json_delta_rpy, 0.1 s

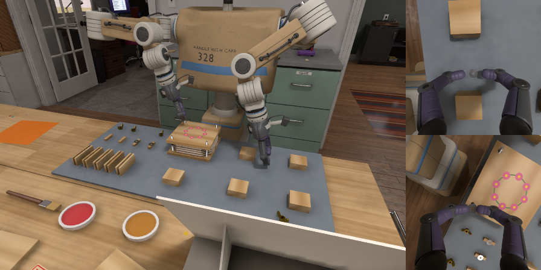R 318 -79 87, -14 31 -94, 91 42 0, 12, tips 0 -16 130, 0 13 131. L 390 236 21, 0 34 -94, 100 1 0, 28, tips 0 23 131, 0 -22 131. Base. Camera 1066 228 482, -82 -26 -50, -30 95 0

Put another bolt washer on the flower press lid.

{"right": {"position": {"x": -0.6, "y": 0.8, "z": -1.4}, "grip": 0.00}, "left": {"position": {"x": 0.0, "y": 0.0, "z": -3.3}}}
